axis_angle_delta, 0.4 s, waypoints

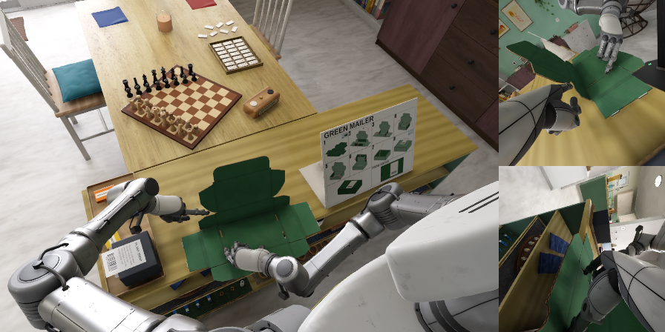R 416 41 761, 63 -24 -74, 40 92 5, 72, tips 9 -11 133, 17 109 135, 7 47 81, -11 43 72. L 585 212 787, -1 0 -100, 9 100 0, 0, tips 29 -90 94, 27 -156 103, 6 -48 80, -11 -43 71. Base. Camera 90 241 1779, 50 -29 -82, -43 -90 6

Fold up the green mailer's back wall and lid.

right position: 0.1 -0.3 -0.6; rotation: -0.63 0.60 -0.49 0.8; gripper: 5.8; thumb: 0.1 0.4 0.1; index: 0.3 -1.1 0.2; middle: 0.0 0.0 0.0; ring: 0.0 0.0 0.0
left position: -3.8 4.5 4.9; rotation: 0.35 0.01 0.94 14.9; thumb: 0.0 -0.1 -0.1; index: 0.2 0.1 0.1; middle: 0.0 0.1 0.0; ring: 0.0 0.0 0.0
base: 0.0 0.0 0.0
